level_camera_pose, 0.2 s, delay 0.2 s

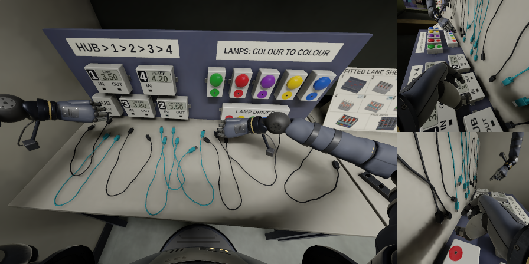R 116 442 406, -23 67 71, -95 0 -31, 18, tips 15 24 124, 15 70 125, 6 44 74, -10 40 66, -22 39 60. L -382 356 403, 5 67 74, -100 0 7, 17, tips 15 -24 124, 15 -70 125, 6 -43 74, -10 -40 66, -21 -40 59. Base. Head 0 48. Camera 1325, 0 74 67, 100 0 0
R529610351477567571405500469018t500500500i500500500m500500500r500500500l500500500 L405589351505567574400500507017t500500500i500500500m500500500r500500500l500500500 B500500500 E500500

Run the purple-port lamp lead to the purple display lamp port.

R524615352477567571405500468018m500499499l501500499 Li501501500l499500500
